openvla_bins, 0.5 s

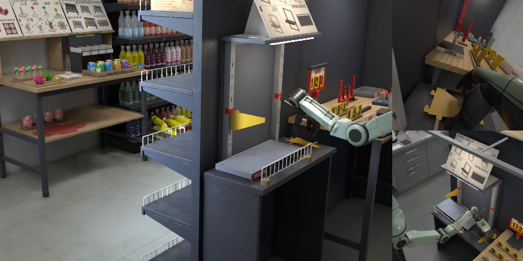R 531 12 2454, -13 86 49, 80 -20 56, 81, tips 19 6 149, 27 106 150, 5 106 150, -16 106 145. Base. Camera 755, 1 -96 -28

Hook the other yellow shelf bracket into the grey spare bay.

130 129 134 124 129 127 178 128 128 128 128 128 128 128 128 128 128 128 128 128 128 128
